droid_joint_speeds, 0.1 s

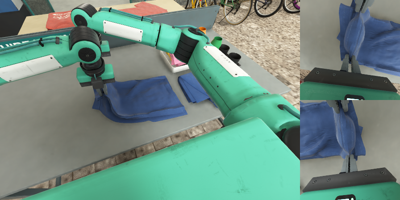R joints 85 8 -76 76 88 -99 -112, 623 50 149, -8 8 -99, 3 100 7, 3. L joints 90 26 -85 115 88 -99 86, 485 57 149, 8 8 -99, -4 -100 -8, 9. Torso joints 561. Base. Camera 125 -22 541, 55 -18 -82, -32 -95 0

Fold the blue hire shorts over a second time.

[0.06, 0.22, 0.07, 0.19, 0.09, -0.10, 0.00, 1.00, 0.32, -0.30, -0.18, -0.18, 0.18, 0.06, 0.14, 0.95, 0.016, 0.000, 0.000, 0.00]
